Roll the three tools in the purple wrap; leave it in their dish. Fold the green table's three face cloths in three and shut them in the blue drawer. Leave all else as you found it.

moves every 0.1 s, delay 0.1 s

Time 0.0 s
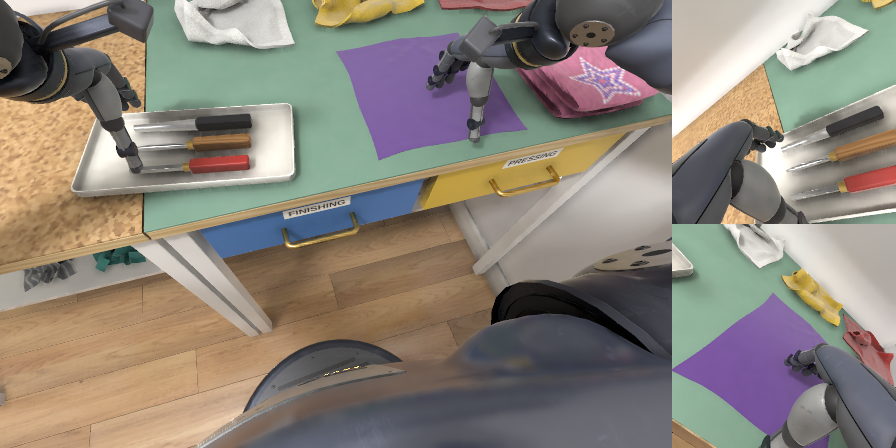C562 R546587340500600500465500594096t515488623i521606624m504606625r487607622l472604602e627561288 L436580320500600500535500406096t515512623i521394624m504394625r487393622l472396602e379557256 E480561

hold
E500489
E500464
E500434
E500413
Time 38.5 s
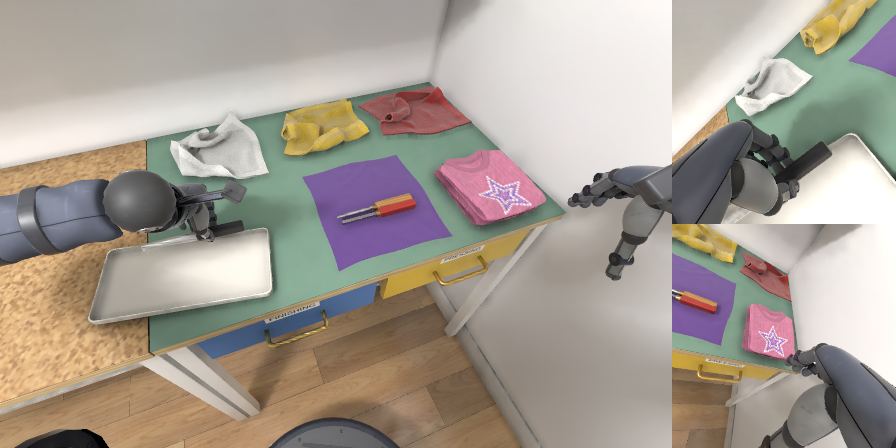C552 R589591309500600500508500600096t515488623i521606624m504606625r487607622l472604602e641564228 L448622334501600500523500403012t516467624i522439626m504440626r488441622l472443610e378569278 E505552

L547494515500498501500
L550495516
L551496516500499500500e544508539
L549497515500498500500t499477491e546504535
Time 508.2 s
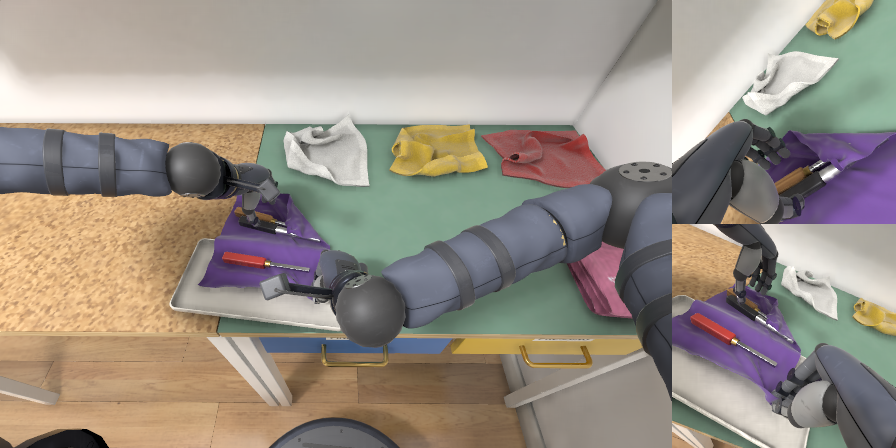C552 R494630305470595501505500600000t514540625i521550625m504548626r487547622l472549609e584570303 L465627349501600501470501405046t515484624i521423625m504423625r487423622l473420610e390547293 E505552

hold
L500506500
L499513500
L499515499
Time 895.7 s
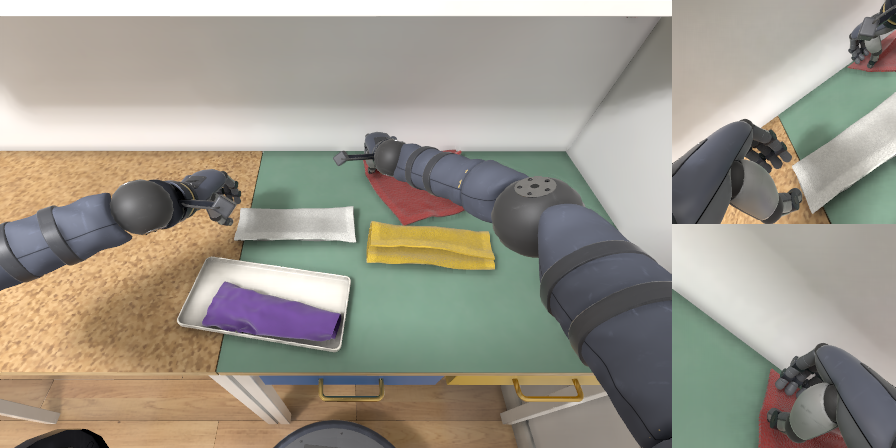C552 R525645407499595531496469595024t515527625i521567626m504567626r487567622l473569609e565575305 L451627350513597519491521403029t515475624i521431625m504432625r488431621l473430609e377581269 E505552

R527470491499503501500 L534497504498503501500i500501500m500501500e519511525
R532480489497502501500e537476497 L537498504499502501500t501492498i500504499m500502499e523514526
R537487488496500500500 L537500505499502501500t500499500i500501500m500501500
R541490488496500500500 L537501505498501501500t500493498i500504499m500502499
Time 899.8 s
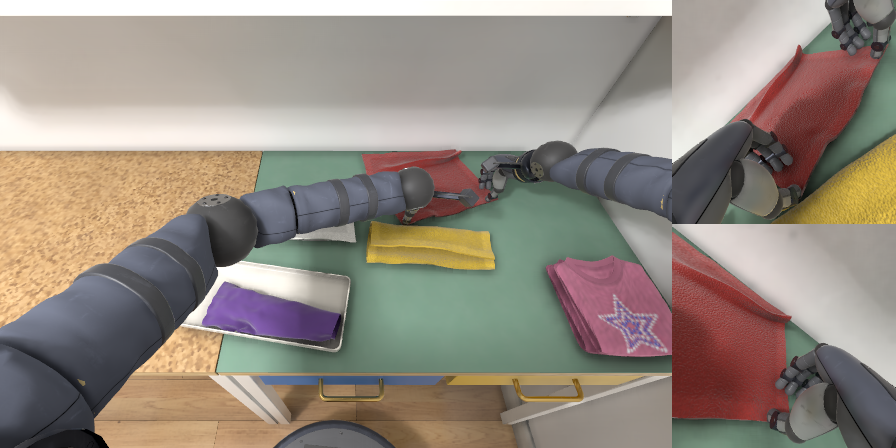C552 R595649385498600504499496600025t515526625i521566626m504567625r487567622l473569609e610564290 L543649366502600504483504402024t515473625i521434625m504433625r488433621l473431609e464589307 E505552

Ri500500499 L500502500
R500502500t499501500
Rt499505500i500494500m500495500r500495500l500496500 Lt500494500i500504500m500503501r500504500l500504500
Rt500506500i500496500r500494500l500495500 Li500505500m500504501l500505500
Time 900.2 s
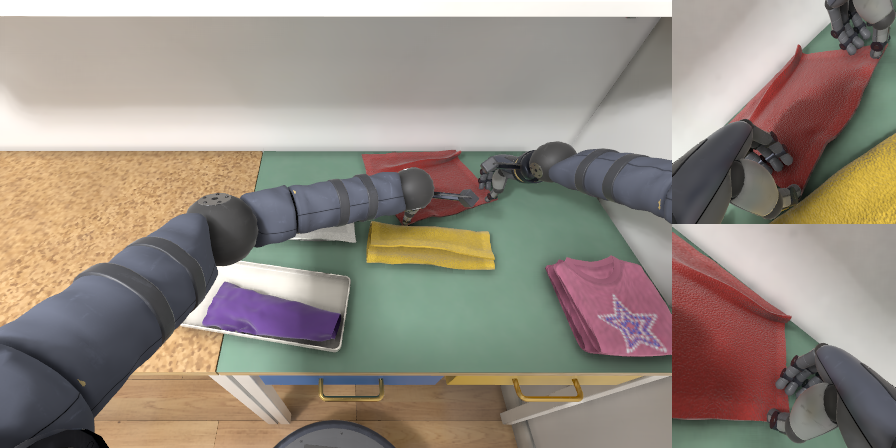C552 R595650385498600504499496600022t515528625i521565625m504565626r487566622l473568609e610564290 L543650366503600504483504402023t515472625i521434625m504434625r488434621l473432609e464589308 E505552

Rt500506500i500495500m500494500r500494500l500495500 Lt500494500i500505500m500505500r500505500l500505500
Rt500506500i500494500m500495500r500494500l500494500 L500502501t500494500i500505500m500506500r500505500l500505500
Rt500506500m500494500r500494500l500494500 Lt500495500i500505500m500506500r500505500l500505500
Rt500506500i500494500m500494500r500494500l500494500 L500502500t500494500i500506500m500505500r500505500l500505500
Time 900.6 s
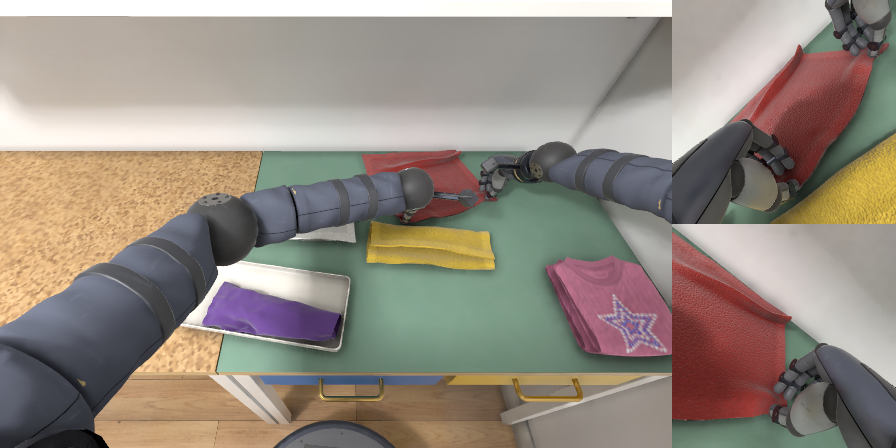C552 R595649385499600504499496600009t515535625i521558626m504558626r487558622l472560609e610564290 L543650367503600504483504402009t515465625i521441626m504441626r488441622l473439609e464589308 E505552

Rt500507500i500494500m500494500r501494500l500494500 Lt500494500i500506500m500506500r500505500l500505500
Rt500507499i500493499m500494499r501494500l500494500 Lt500494500i500506500m500506500r500505500l500505500
Rt500509499i500492499m500494499r500494499l500494500 Lt500492499i500507499m500506499r500505500l500505500
Rt501504499i500492498m500494499r500495499l500494500 Li500507498m500507499r500505500l500506500
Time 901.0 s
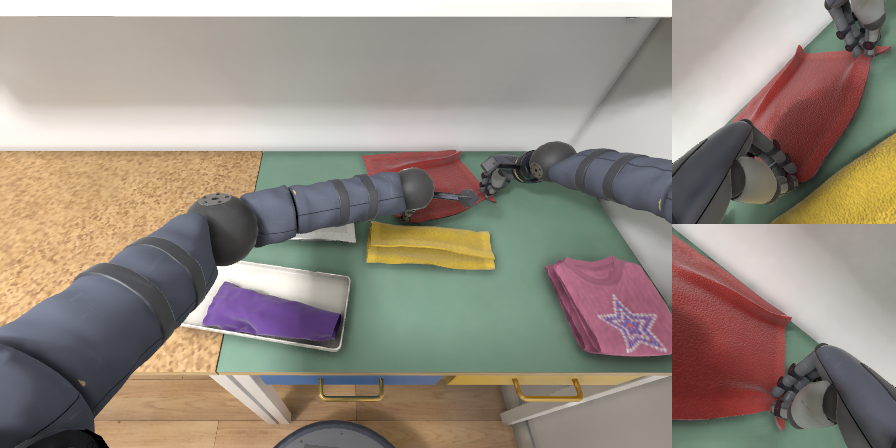C552 R595649385498600504499496600001t514538626i521555626m504553626r488551622l472554610e610564290 L543650366503600504483504402000t515461626i521447626m504445626r488446622l473445609e464589308 E505552

Rt501505499i500495499m500496500 Lt500493499m500503499r500506500l500506500
Rt502514495i499492497m500497498 Lt500489496i499504498m500504497
Rt502522493i499489496m501496497 Lt501481492i499508497m500506496
Rt503528489i498486494m501494496 Lt502475490i498513495m501510496
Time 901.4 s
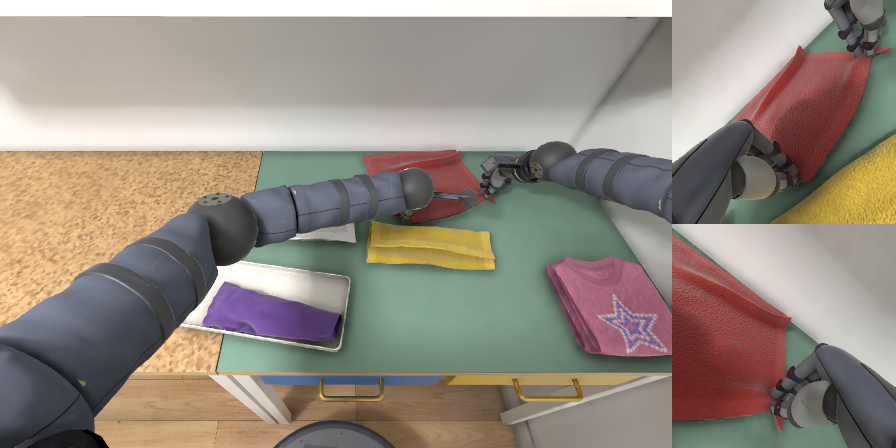C552 R595649385498600504499496600000t514538626i521553626m504551626r488547621l472549610e610564290 L543650366503600504483504402000t515457625i521450625m503446626r488453622l473451610e464589308 E505552

hold
Rt503526490
hold
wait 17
R501498500 L500498500
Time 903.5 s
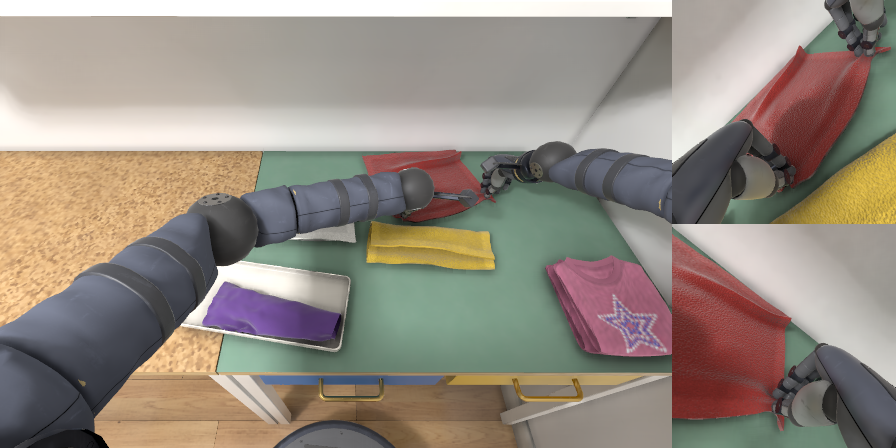C552 R595649385498600504499496600000t513539626i519553626m504551626r488547621l472549610e610564290 L543650366503600504483504402000t513455624i519448626m504449626r488453622l473451609e464589308 E505552

R501493500 L500493500
R500490500 L499490500
R500489499 L499489500
R500489499 L500489500
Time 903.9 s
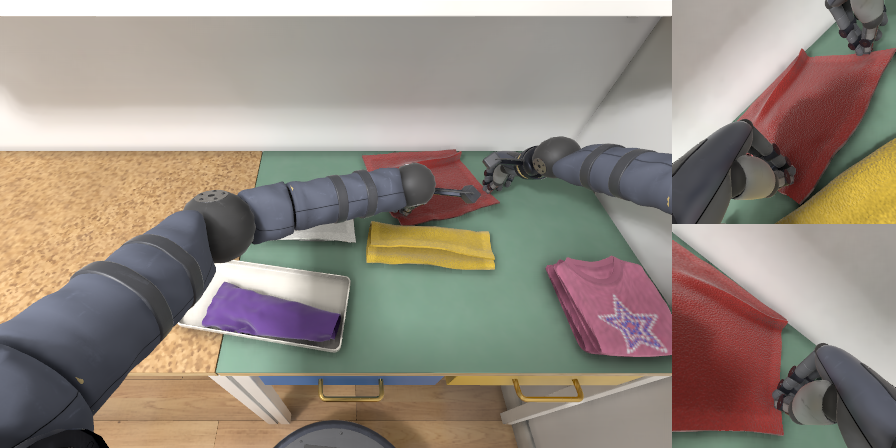C553 R595646384499600503499497600000t513545624i519551626m504550625r488547621l472549610e611562289 L543646366502600504483504402000t513455624i519448626m504450626r488453622l473451609e463587308 E505552

R500489500 L500489500
Rt503510496i501493497m500497499r500504500l500504500 Lt502500500i502502499m500500499r500496500l500498500
R499498500 Lt502501499l500496500
Rt503511496 Lt502498499i501503499m500501499
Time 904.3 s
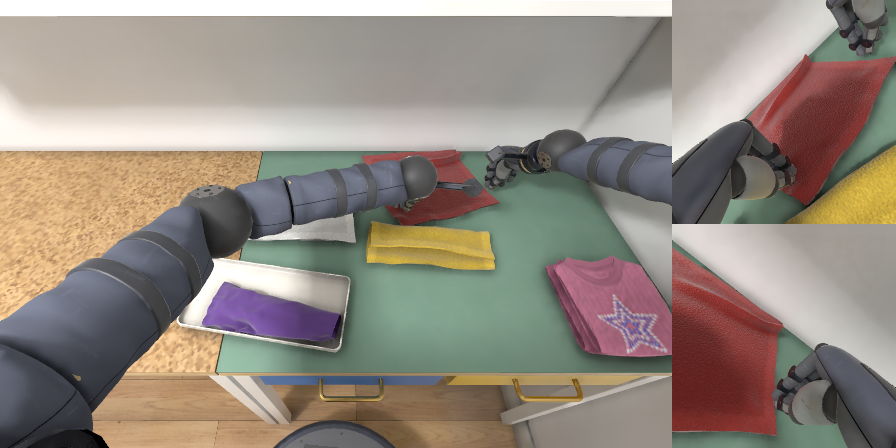C552 R595643384498600504499496600000t514544624i521552626m504550625r488550621l473552610e612560288 L543643366502600504483504402000t514457625i521448626m504449626r488450622l473450609e463586309 E505552

Rt502509497i500494498m500498499 Lt502490496i499507497m500503498
Rt501502499i500497500m500499500 Lt502493498i499506498m500503499
Lt501497499i499503499m500501500
Rt501502499i500498499m500499500 Li500503499
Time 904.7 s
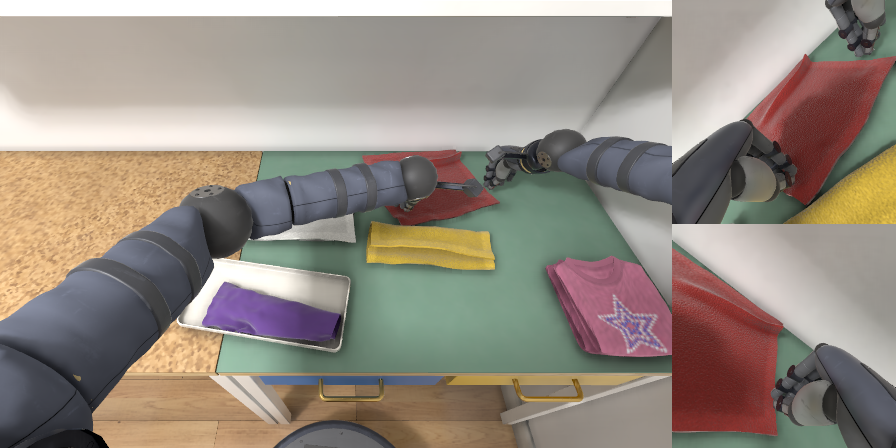C552 R595643385498600504499496600000t514543624i521552626m504550626r488551621l472553610e612560288 L543643366502600504483504402000t514456624i521448626m504449625r488449622l473447610e463586309 E505552

R499500500 Lt501498499i500503499
hold
Ri500498499 L500499500
Rt501504498m500499499 Lt501497499
Lm500501499
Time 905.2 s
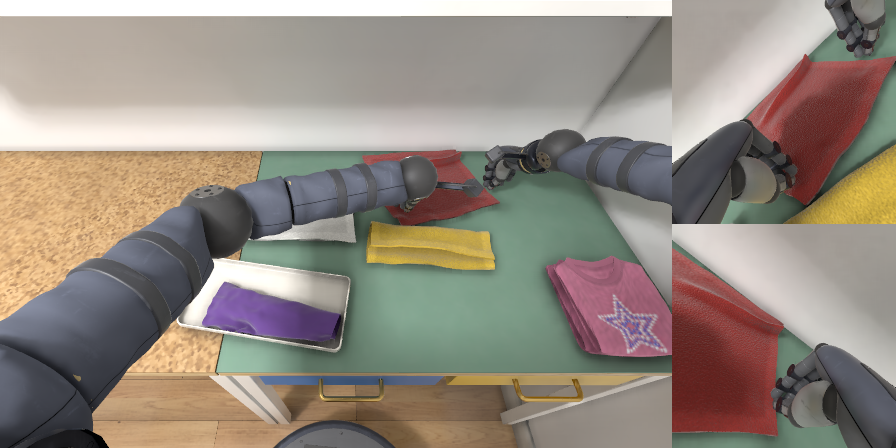C552 R595643385499600504499496600000t514543624i522552625m504550626r488551621l472553610e612560289 L543643366502600504483504402000t514457624i522448626m504449626r488449622l473447610e463586309 E505552

Ri499497499
Rt501504499
Lt501496499
hold
hold
Lt501497499
Li500502499
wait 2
R499500499500499500500t501504499i500498500 L500501500500498500500l500499500
R498502498499498500500t501497500i500504501m500505501r499505501l499505500 L499502501499496500500t500503500i500497501m500496501r499495501l499494500
R498503497499498500500t500486501i501513501m500511501r499515501l499512500 L499503501499495500500t500515501i501486502m500485502r500490500l499486501
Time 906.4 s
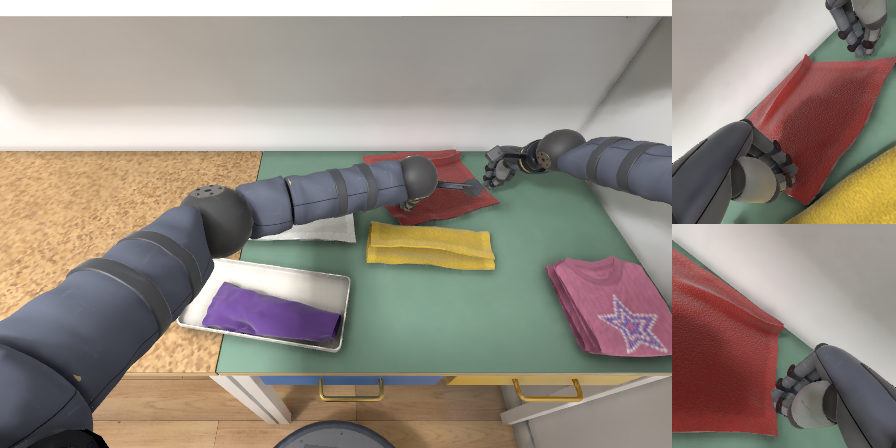C552 R595643384498600504498496600000t514543624i521552626m504550625r488551621l472553610e612560288 L543643366502600504484504401000t514457624i522448626m504449625r488449622l473447609e463586309 E505552

R498503497499498500500t500478501i500520500m499523503r500518501l499519500 L498503501499495500500t500522500i500481500m500482500r500480500l500485500
R498504498500497500500t500482500i500518500m500516500r501512499l500514500 L498503501499495501500t500519500i499484499m500488499l500487500
R498504498500497500500i499509499m501510499r501508499l501509500 L499503501500495501500m500491499r500491500l501492499
R499504498499498500500m501503498l501504499 L500504501500495500500t501503500r500496500l500494499
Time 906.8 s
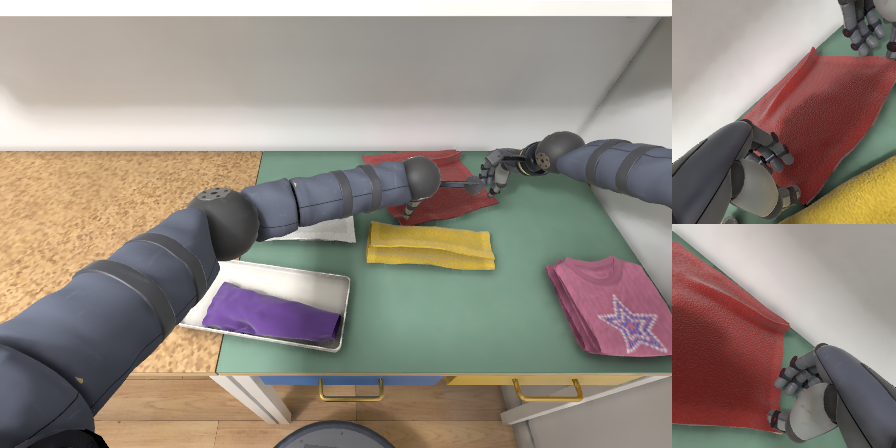C552 R594644383498600502494498600031t514524625i522570626m503570627r487568622l471570610e612561288 L542645367502600502492502400029t514476624i522431626m504433626r487431622l472431610e465587308 E505552

R499504499499498500500r500503500 L499505501499495500500
R499504500499498500500t501500500 L499505501499496500500
R500505500l500501500 L500504500500497500500
R500506500500499500500 L500505500500498500500
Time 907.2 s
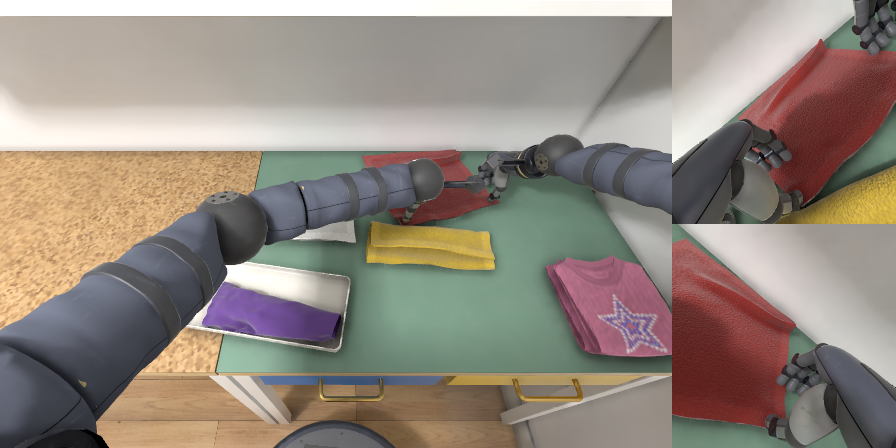C552 R593647383498600501491499600037t515521624i521573626m504572625r488573621l472574609e612564288 L542647367502600501499501400037t515479624i521427626m504428625r487427622l472425609e468588307 E505552

R499506500 L500506500
R499506500 L500507500
R500506500 L500507499
R500504499
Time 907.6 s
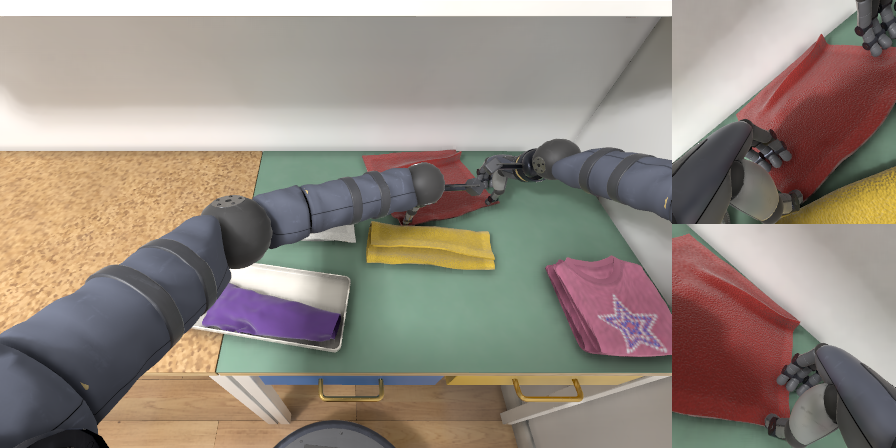C552 R593649383498600501490499600036t515521624i521573626m504572625r488573621l472575609e611566289 L542650367502600501500501400037t515479624i521427626m504428625r487427622l472425609e469589306 E505552

R500502499 L499502500
Li500501499
Rt499500500
Rt499504500i500495499m500497500r500496500l500495500 Lt500495500i500506500m500504500r500505500l500505500
Rm500496500 Li500504500m500505500r500506500l500506500
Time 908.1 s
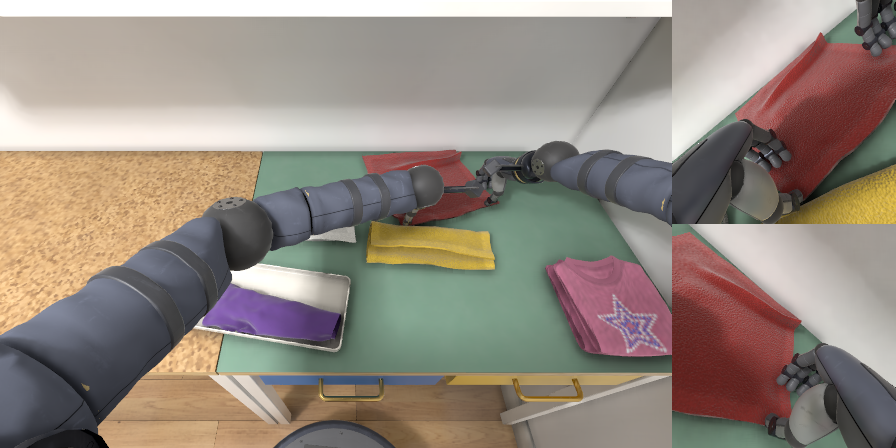C552 R593650383498600501490499600036t515521624i521573626m504572625r488573621l472575609e611566289 L542650367502600501500501400036t515479624i521428625m504428625r487427622l472425609e469589306 E505552

Rt500504500i500495500m500496500r500496500l500495500 Lt500495500i500504500m500505500r500506500l500506500
Rt500504500i500497500m500496500r500496500l500495500 Lt500495500i500505500m500505500r500506500l500505500
Rt500504500i500496500m500496500r500496500l500495500 Lm500505500r500506500l500505500
Rt500504500i500496500m500496500r500496500l500495500 Lt500495500i500505500m500505500r500506500l501505500
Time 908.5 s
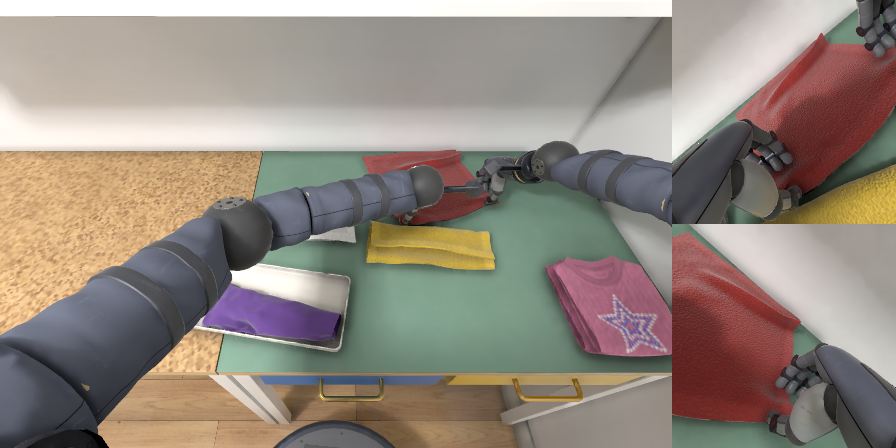C552 R593650383498600501490499600027t515525624i521567625m504568625r488568621l472569609e611566289 L542650367502600501500501400026t515474624i521433625m504433625r487434622l472432609e469589306 E505552

Rt500504500i500496500m500496500r500496500l500495500 Lt500495500i500505500m500505500r500506499l501505500
Rt500505500i500496500m500496500r500496500l500495500 Lt500495500i500506500m500505500r500506499l500505500
Rt500505500i500496500m500496500r500496500l500495500 L500503500t500495500i500506500m500505500r500506500l500504500
Rt500505500i500496500m500496500r500496500l500495500 Lt500495500i500506500m500505500l500504500
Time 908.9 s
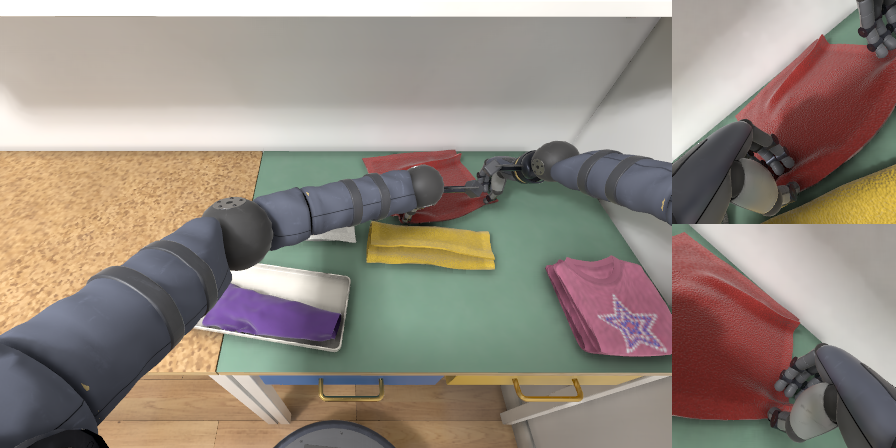C552 R593650383498600501490499600017t515530624i521562625m504562625r488562621l472561609e611566289 L542650367502600501500501400013t515468625i521440626m504440625r487443621l472440609e470589306 E505552

Rt500505500i500495500m500496500r500496500l500495500 Lt500494500i500506500m500505500r500505500l500504500
Rt500505500i500495500m500496500r500496500l500495500 Lt500494500i500507500m500505500r500506500l500504500
Rt500506500i500495500m500496500r500496500l500495500 Lt500493499i500507499m500505500r500506500l500505500
Rt500506500i500494500m500496501r500495500l500495500 Lt500492499i499509498m500506500l500505500
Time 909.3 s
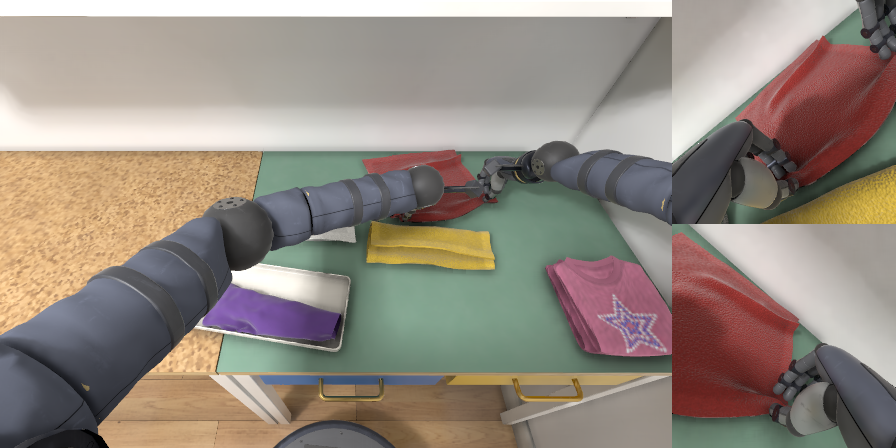C552 R593650383498600501490499600009t515534625i521558626m504558625r488557621l472555609e611566289 L542650367502600502500502400004t515464625i522445627m504445626r487449622l472444609e470589306 E505552

Rt500507499i500494499m500496500r500495500l500495500 Lt500496499i499505499m500506500l500505500
Rt500508499i500493499m500495500r500495500 Lm500507499l500504500
Rt500507499i500493498m500494499r500495500 Lt501487496i499509497m501504497
Rt500504499m500494500r500496500 Lt502478493i499512496m501505497
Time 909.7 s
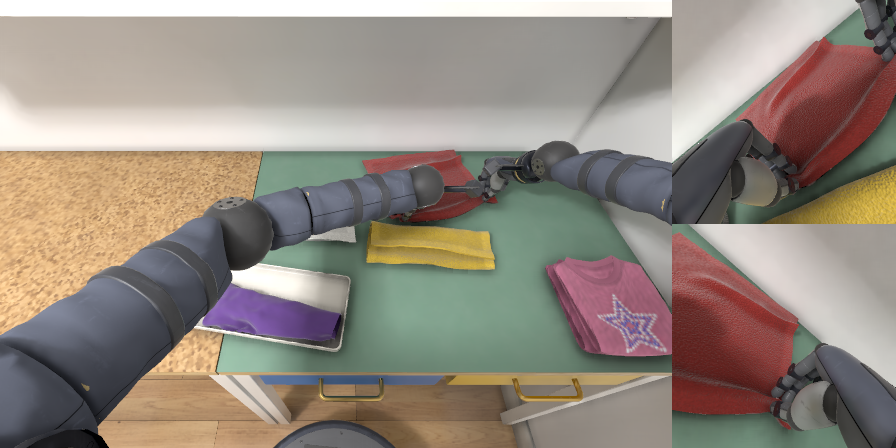C552 R593649383498600501490499600001t515537626i522553626m504553626r488550622l472549609e611566289 L542650368502600502500502400002t515465626i521448626m503449627r487453622l472451609e470589306 E505552

Rt500506498i499497499m500496499 Lt502472490i499515494m501506496
Rt501514496i499494498m500498498
Rt502522493i499490496m500496497 Lm500507496
Rt503527490i498487495m500494497
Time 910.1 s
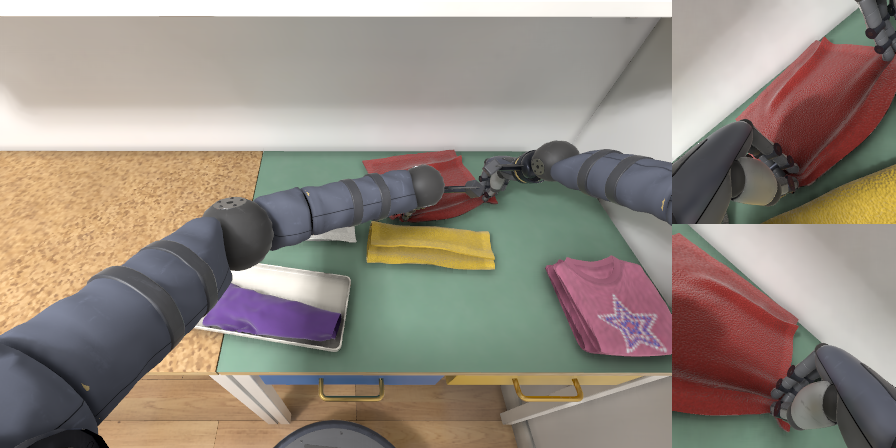C552 R593649383498600501490499600000t514538626i522552626m504552626r488547622l472549609e611566289 L542650367502600501500501400000t515463626i526449626m504448626r487453622l472451609e470589306 E505552

Li494513495
hold
Ri500486495m501494497
Li498515494
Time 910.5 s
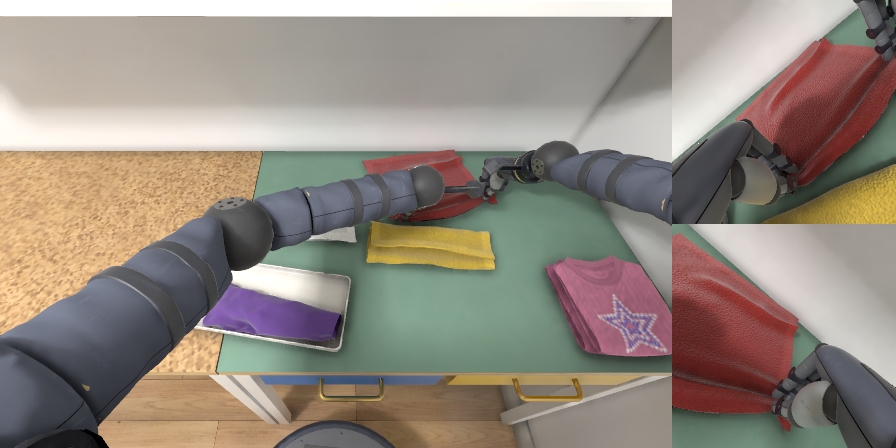C552 R593649383498600501490499599000t513538626i520552626m503551626r488547622l472549609e611566289 L543650367502600501500501400000t514462625i521448626m503448626r487453622l472451609e470589306 E505552

hold
hold
Rt503526490m501493497 Lm502508497
hold
hold
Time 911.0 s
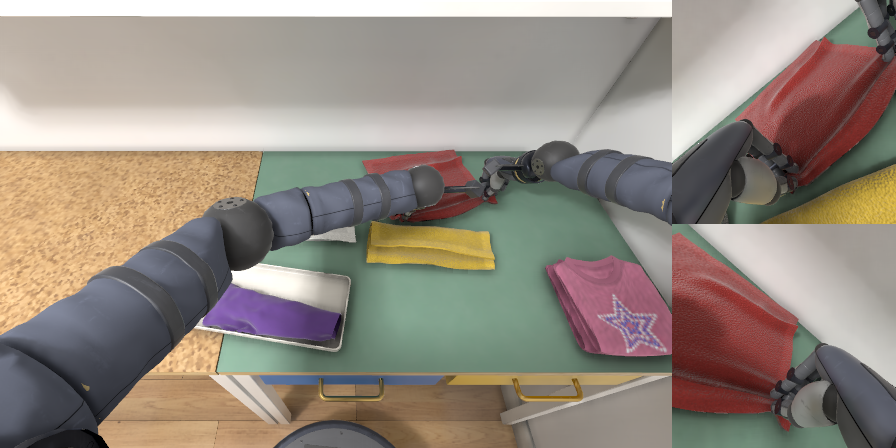C552 R593649383498600501490499600000t514538626i522551626m504551626r488547622l472549609e611566289 L542650367502600501500501400000t515462625i524448626m504448626r487453622l472451609e470589306 E505552

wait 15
R501498500 L500498500
R501493500 L499493500
R500489500e502488500 L499490501
R500486500m500493496e502488500 L499487500e496492505
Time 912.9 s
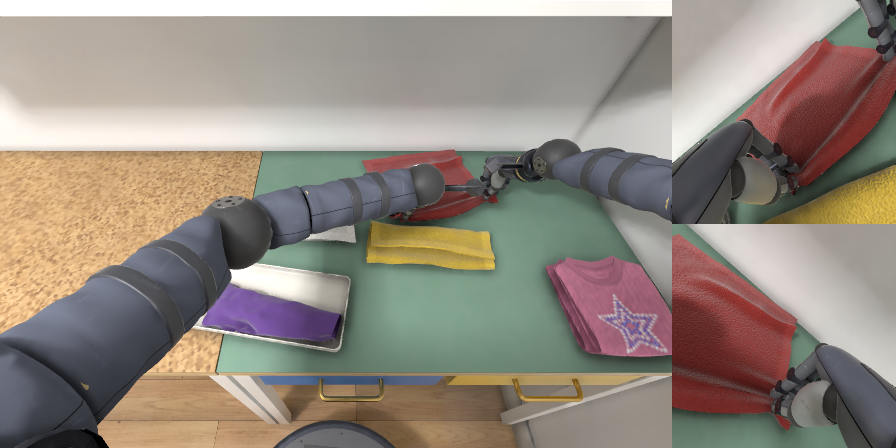C553 R593648383498600501490499600000t514539626i522551626m504552626r488547622l472549609e611564288 L542648367501600501500501400000t515462625i524448626m504448626r487453622l472451609e469588306 E505552

R500484499502501500500 L499485499502501499500
R501485497504501501500 L499484499504502499500
R501484495505501502500 L499483499505503498500
R500482494505502502500 L498482500505503498500
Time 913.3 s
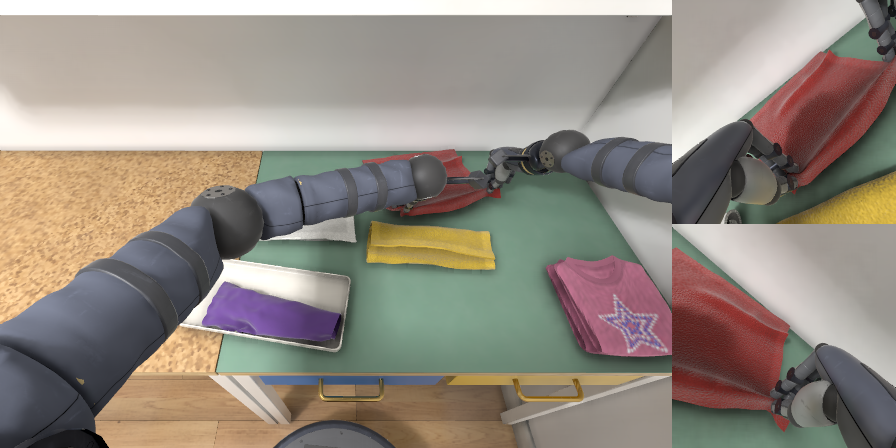C552 R593641382497600505491495599000t514539626i522551626m504551626r488547622l472549609e615557286 L542641367503600505498505400000t515462625i524448626m504448626r487453622l472451609e464585309 E505552

R500481491505502502500 L497481500505503498500
R500480489506501503500 L496480500505503498500t502475490
R500479487506501503500 L495479500506503497500
R500480488505502503500 L496480500506503497500e485493505
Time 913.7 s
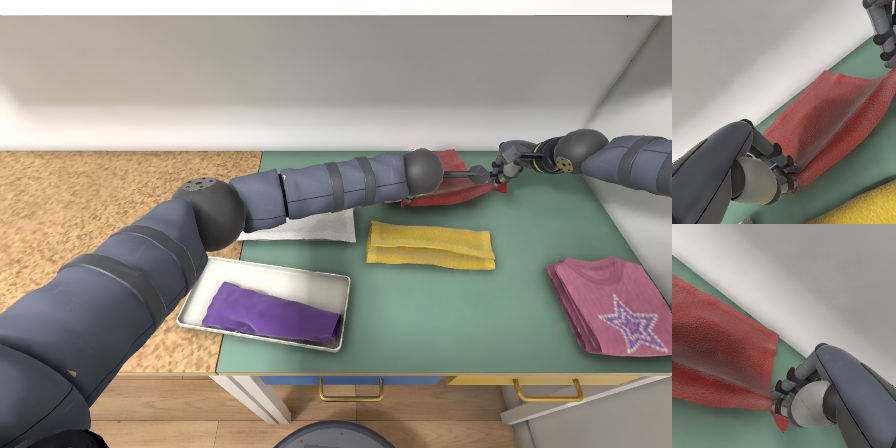C553 R594632378494599514494486599000t514539626i522551626m504552626r488547622l472549609e622552279 L541632367506599513494514401000t515462625i524448626m504448626r487453622l472451609e458584311 E505552

R500487492 L497488500503502499500
hold
R499501500500500500500
hold
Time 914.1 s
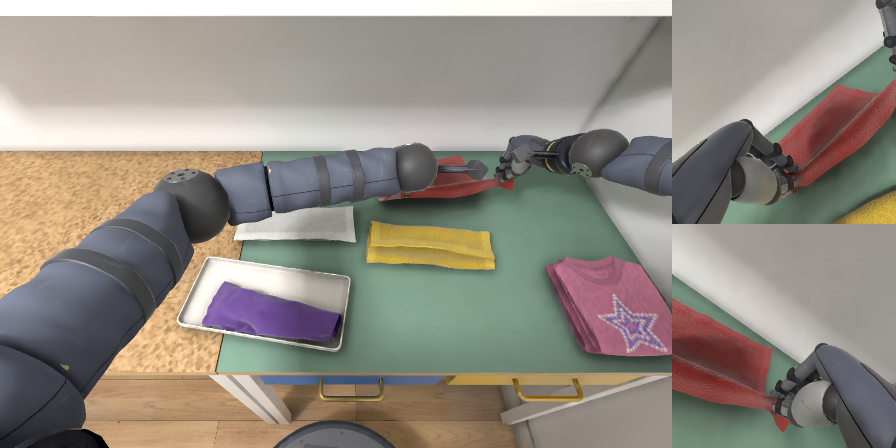C552 R593628376492598517496483598000t514539626i522551626m504552626r488547622l472549609e624552276 L540628368508598517492518402000t515462625i524448626m504448626r487453622l472451609e456582312 E505552

R500500500
hold
hold
hold
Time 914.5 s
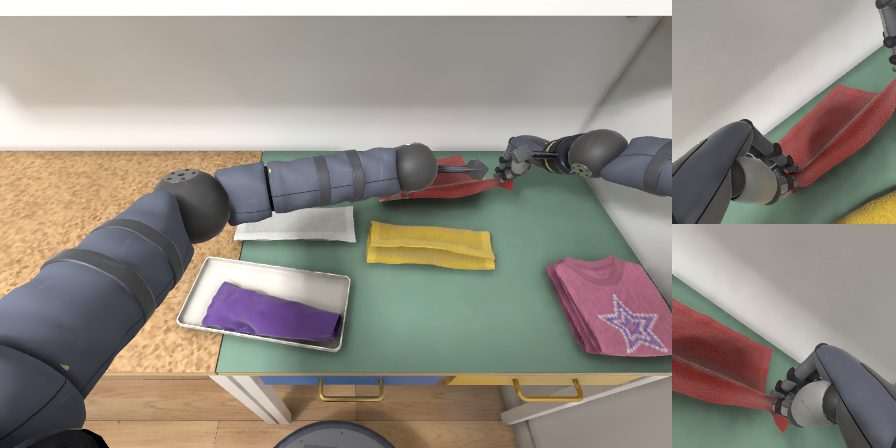C552 R593628376492598517496482598000t514539626i522551626m504552626r488547622l472549609e624552276 L540628368508598517492517402000t515462625i524448626m504448626r487453622l472451609e456582312 E505552

L499500500
hold
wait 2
R498488498504499501500 L498488501504501499500
R497477497508498502500 L496476503508501498500
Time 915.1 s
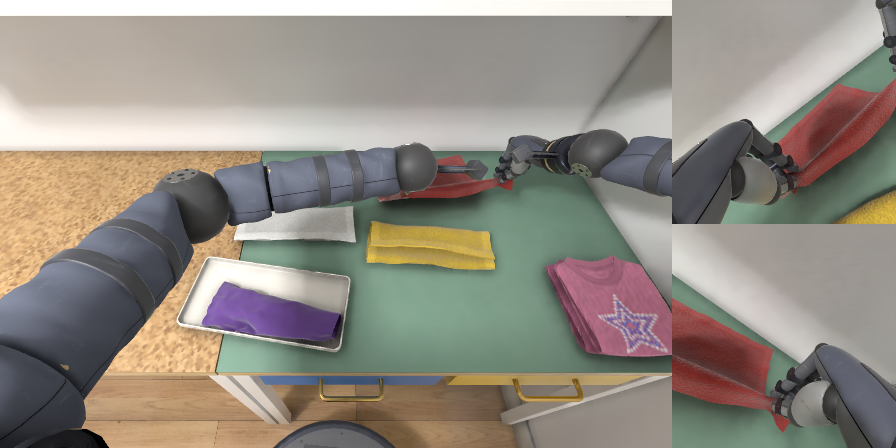C553 R593626376491598519495480598000t514539626i522551626m504552626r488547622l472549609e625552274 L539627368509598519492520402000t515462625i524448626m504448626r487453622l472451609e455582311 E505552

R496471495509497502500 L495471503509500497500
R495472495509497502500 L494472502509500497500
R495473495509497503500 L494473502509501497500e487492503
R495474495509498503500 L494474501509501497500e487491503
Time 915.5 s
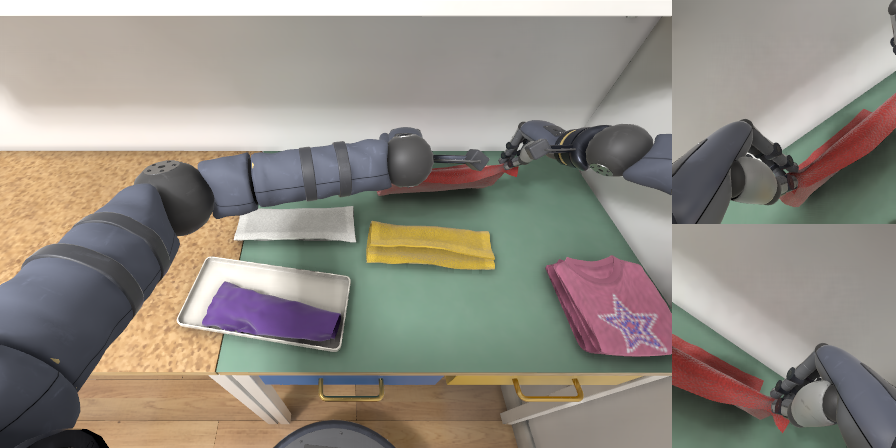C552 R591614374487594532492467594000t514539625i522551626m504552626r488547622l472549609e630552267 L537614370513594532492533406000t515462625i524448626m504448627r487453622l472451609e449579313 E505552

R494474495508498502500 L494474499508501497500e488491503
R494474494507498502500 L493474498507501498500e489490503
R493474494507498502500 L493474498507501498500
R493475493507499502500 L493475497506501499500
